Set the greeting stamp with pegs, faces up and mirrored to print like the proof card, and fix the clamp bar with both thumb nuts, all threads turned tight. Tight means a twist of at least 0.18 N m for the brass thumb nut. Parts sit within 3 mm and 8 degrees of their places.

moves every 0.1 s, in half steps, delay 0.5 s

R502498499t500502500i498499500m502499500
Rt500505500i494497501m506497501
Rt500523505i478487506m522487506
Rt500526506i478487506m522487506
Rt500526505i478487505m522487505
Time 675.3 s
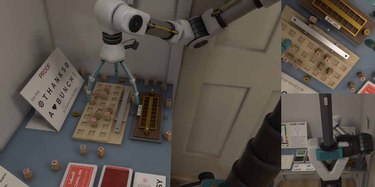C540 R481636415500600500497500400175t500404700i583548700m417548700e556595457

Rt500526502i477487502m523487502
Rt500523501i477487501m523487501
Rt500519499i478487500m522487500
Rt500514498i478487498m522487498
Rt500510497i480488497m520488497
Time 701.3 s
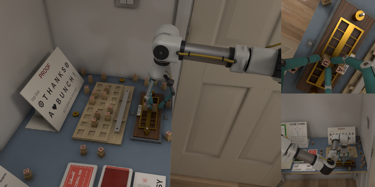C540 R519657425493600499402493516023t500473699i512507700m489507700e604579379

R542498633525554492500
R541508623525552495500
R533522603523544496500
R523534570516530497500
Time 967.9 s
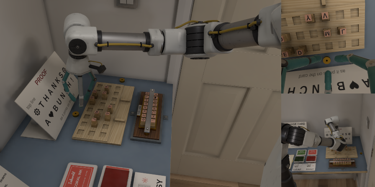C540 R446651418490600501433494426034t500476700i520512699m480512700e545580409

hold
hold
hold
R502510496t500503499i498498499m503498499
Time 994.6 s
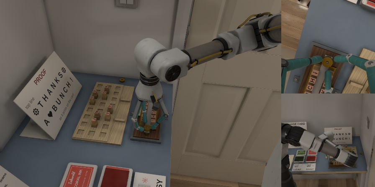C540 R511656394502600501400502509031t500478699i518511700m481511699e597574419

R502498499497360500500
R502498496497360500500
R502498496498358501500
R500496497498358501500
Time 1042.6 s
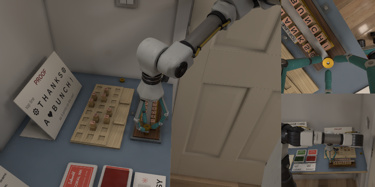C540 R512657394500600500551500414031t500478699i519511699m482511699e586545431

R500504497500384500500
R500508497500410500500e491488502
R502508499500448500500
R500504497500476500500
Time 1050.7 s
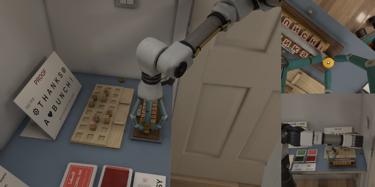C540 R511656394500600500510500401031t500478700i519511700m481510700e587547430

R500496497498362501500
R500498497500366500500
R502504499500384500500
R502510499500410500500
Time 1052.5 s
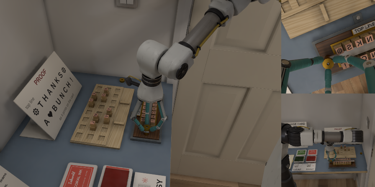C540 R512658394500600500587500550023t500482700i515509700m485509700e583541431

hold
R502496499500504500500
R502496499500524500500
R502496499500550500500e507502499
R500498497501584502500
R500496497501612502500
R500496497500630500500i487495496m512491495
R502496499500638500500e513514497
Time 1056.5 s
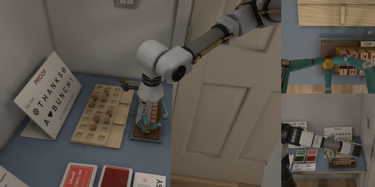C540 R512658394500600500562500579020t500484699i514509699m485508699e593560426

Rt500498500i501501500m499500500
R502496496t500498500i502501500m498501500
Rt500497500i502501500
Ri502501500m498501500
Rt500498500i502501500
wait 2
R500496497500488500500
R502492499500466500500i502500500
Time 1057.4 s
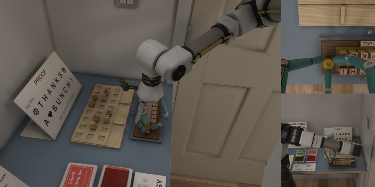C540 R512658394500600500562500579026t500481699i516510699m482510700e593560426

R502488499500432500500
R500488497500398500500i501500500e501480507
R500490497500374500500e498480507
R500494497500364500500e498480507
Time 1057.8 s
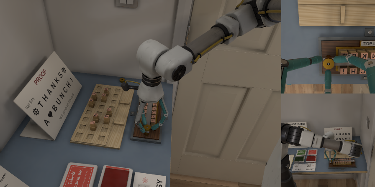C540 R512658394500600500562500579029t500479699i517511699m481511700e593560426

R502496499500362500500
R502498499500362500500
R502498499500360500500e497482505
R500498497500360500500
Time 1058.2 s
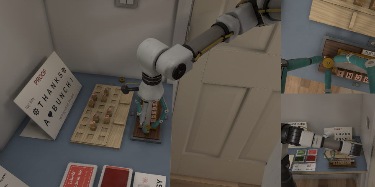C540 R512657394500600500531500595030t500479699i519511699m481511700e593558427

R500498497500360500500
R500498497500360500500
R500498497500360500500e497482505
R500496497500360500500
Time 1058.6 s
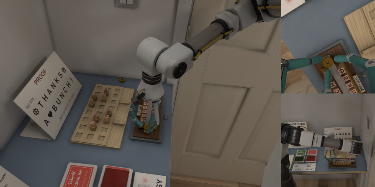C540 R512656394500600500442500581030t500479699i519511699m481511700e592555428

R500498497500360500500
R502498496500360500500
R502500499500374500500
R503506497502396499500e495488504
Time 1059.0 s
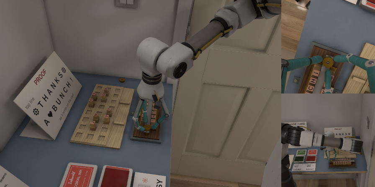C540 R512656394500600500402500520030t500479699i519511699m481511700e591553429

R500508497502430499500
R500506497500462500500
hold
hold
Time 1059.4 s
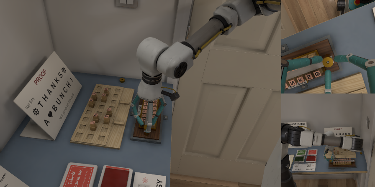C540 R512656394500600500420500439030t500479699i519511699m481511700e589551429

Rt500499500
R500498497
hold
Rt500505500i496498500m505497499
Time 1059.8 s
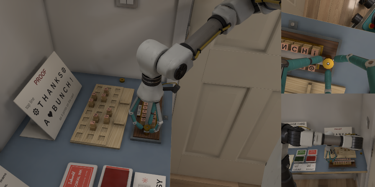C540 R512658394500600500460500408030t500479699i519511699m481511700e588550430

R500500497
Ri496498500m505497500
Rt500505500i496498500m500501500
R500498497501512502500t500499500i499500500m500501500
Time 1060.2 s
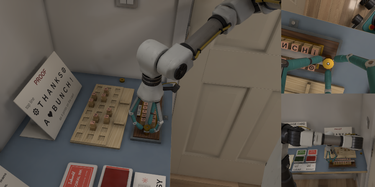C540 R512658394500600500461500408031t500478699i519511699m481511700e588549430

R500498497501536502500t500504499i495497499m506497498
R500498497500568500500t500507498i491495497m510494497
R500498497502602499500t500505498i494497498m506496498
R502498496502626499500t500505498i492497497
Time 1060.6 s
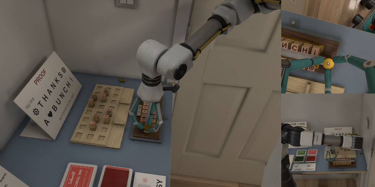C540 R512658394500600500460500408023t500482700i516509699m484509700e588550430

R502498496500638500500t500506498i491496497m506496498e510510497
R502498496500640500500t500507498i490496496m507495497
R500498497500642500500t500508498i489495497m509494497
R500498497500642500500t500509497i488494496m511494496
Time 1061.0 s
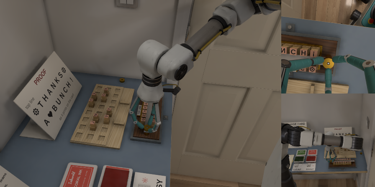C540 R512658395500600500438500421021t500483700i515508700m486508699e589551429

R500498497500642500500e512510495
R500498497501640502500
R500498497501640502500
R500498497500628500500
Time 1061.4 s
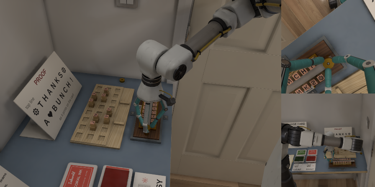C540 R512658395500600500402500481021t500484699i515508699m486508699e589553429

R500498497500606500500t500507498i490495496m509494497
R499498498500572500500t500506499i491495497m508495498e504500499
R500498497502538499500t500505499m507495498
hold
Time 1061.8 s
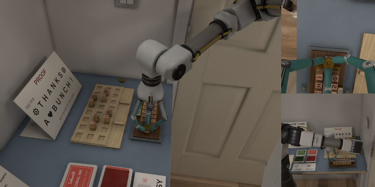C540 R512658394500600500429501570020t500484699i515508699m486508699e591556428

R500498497500504500500i490497496
Rt500507498i489496496m508494497
Rt500508498i488495496m509494497
Rt500509497i486494496m510493496
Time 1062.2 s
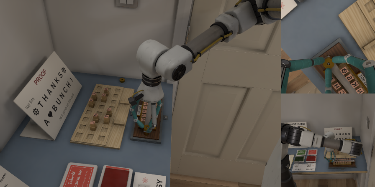C540 R512658394500600499477501597020t500484699i515508699m486509699e592558427

Rt500504499i493497498m505496498
Rt500499500i501500500m500500501
Rm499501500
Rt500498500i501501500m498501500
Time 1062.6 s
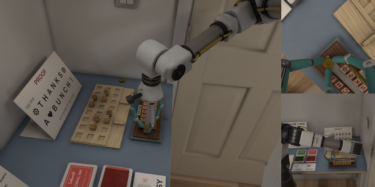C540 R512658394500600499484501599020t500484699i515508699m486509699e592557427

Rt500498500i501501500
Rt500497500i502502500m498501500
Rm498501500
Rt500498500i501501500m497501500
hold
Ri500501500
R500496497
R500492497
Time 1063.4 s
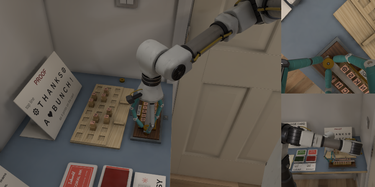C540 R512658394500600499484501599029t500479699i519510699m483511700e592557427

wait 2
R499502498
R499506498
R500508497
hold
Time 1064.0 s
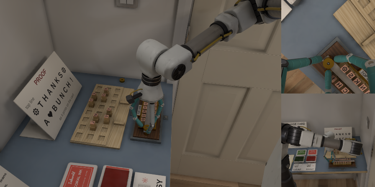C540 R512658394500600499484501599031t500478699i519511699m481511700e592557427

hold
hold
Rt500502500i498499500m503498500
R502498496t500505500i496498500m505497500
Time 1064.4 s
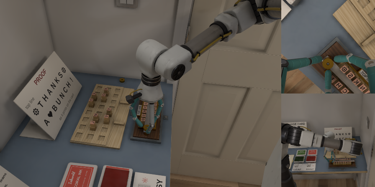C540 R511659394500600499484501599031t500478699i519511699m481511700e592557427

hold
Rt500504500i496497500m505497500
R500498497500508500500t500499500i500499500m500499500
R500498497500516500500t500507497i490494496m510494496
R500498497500522500500t500515494i481489492m519489491
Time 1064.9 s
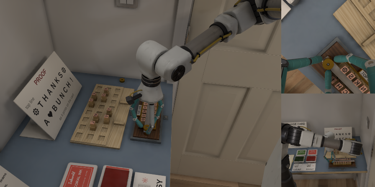C540 R512659394500600499484501599026t500481699i517510699m484510700e592557427

R502498496500524500500t500521492i474486488m526484487
R500498497500524500500t500513496i481491493m517489493
R500496497503524500500
R500496497502526499500i480493493m516488493
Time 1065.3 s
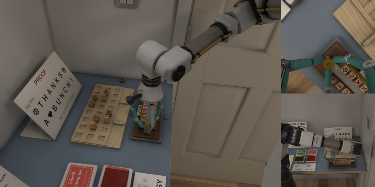C540 R512659394500600499488501599022t500483699i516508700m485509700e592558427

R500498497500526500500m516487493
R500498497500526500500
R500496497500524500500t500514496i477493492m518484492
R500496497500524500500t500516494i474492490m520483490
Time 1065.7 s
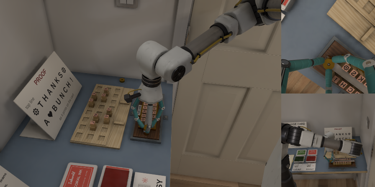C540 R512659394500600499501501600019t500485698i515507699m487509699e592558427

R500498497500524500500t500518494i471491489m522481489
R502498499501526502500
R502496499501526502500m523480489
R502496499500524500500i471492489
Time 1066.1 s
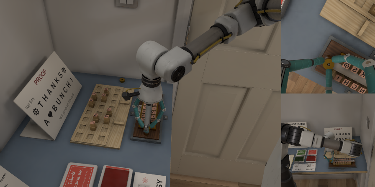C540 R512659394500600499516501599019t500485698i516506699m488510699e592559427

R502496499500524500500
R500498497500524500500i470494489m522480489
R502498496502524499500
R502498496502518499500i469497489m521478489
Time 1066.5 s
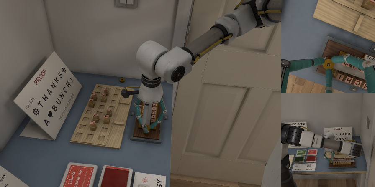C540 R512659394500600499531501595019t500485698i515506699m487509699e593559427

Rm520476488
R503496497500504500500i468499488
hold
Ri467500488m519475488
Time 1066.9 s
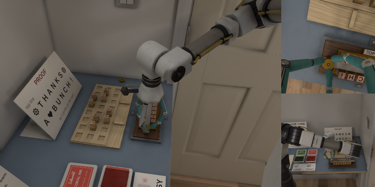C540 R512659394500600499545501589019t500485698i516504699m488510699e593560426

hold
Ri466502488m519473488
Rt500508497i485497495m511488495
Rt500499500i500499500m501500500
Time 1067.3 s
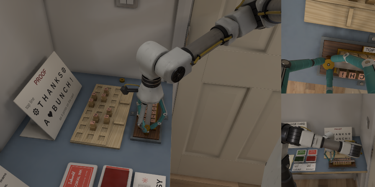C540 R512659394500600500549500587019t500486698i516504699m488511699e593560426

Ri501500500m499500500
Rt500499500i501501500m498501500
R499498498t500499500i501502500m497500500
Rt500498500i501502500m497501500
Rt500494500i503505500m495501500
Rt500494501i502505500m495500500
Rt500496501
Ri500503500m498499500
R500498497500490500500
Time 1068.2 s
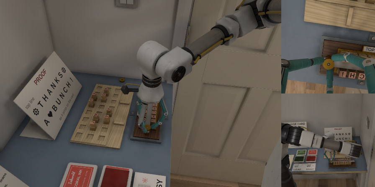C540 R512659394500600500549500587024t500483698i518505699m486512699e593560426

R500498497500472500500m499500500e501488504
R500498497500446500500
R500498497500418500500
R502498496500410500500t500499500
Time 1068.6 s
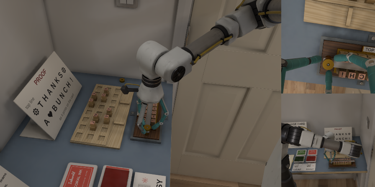C540 R512659394500600500549500587033t500477699i520510699m480512699e593560426

R500496497500420500500
R500496497500444500500
R500498497500470500500
hold
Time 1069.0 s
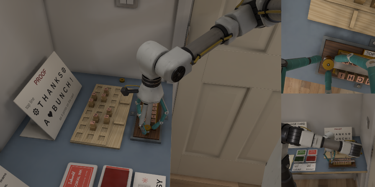C540 R512659394500600499530500595034t500477699i520512699m480512699e592559427

hold
hold
hold
Rt500504500i497498500m504498500
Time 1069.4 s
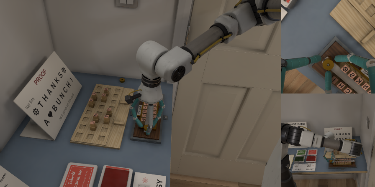C540 R512659394500600500489500599035t500476699i520512699m480512699e592558427

Ri496498500m504497500
Rt500504500m504497500
Rt500504500i496498500m504497500
Rt500504500i497498500m500499500
Rt500504500i497498500
Rt500504500i501500500
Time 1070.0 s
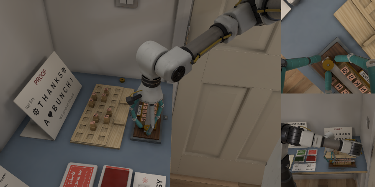C540 R512659394500600499484501599034t500476699i520511699m480512699e592558427

Rt500503499i496498499m506497498
Rt500510496i486492495m516491494
Rt500513494i481489492m521488492
Rm519489493
